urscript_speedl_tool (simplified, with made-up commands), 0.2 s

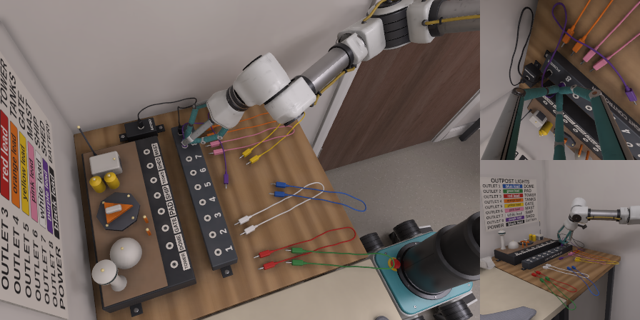R -95 734 491, -57 82 4, 35 28 -89, 0, tips 0 -8 199, 1 2 198, -8 3 199. Base. Camera 802, 4 86 51, 100 -5 0

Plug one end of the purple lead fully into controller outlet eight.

speedl(in_tool([-0.021, -0.012, -0.053, 0.00, 0.00, 0.00]), a=5)
rq_move(245)
set_thumb([0.000, -0.068, 0.010])
set_index([0.077, 0.045, 0.016])
set_middle([-0.066, 0.037, 0.016])
set_base([0.000, 0.000, 0.00])
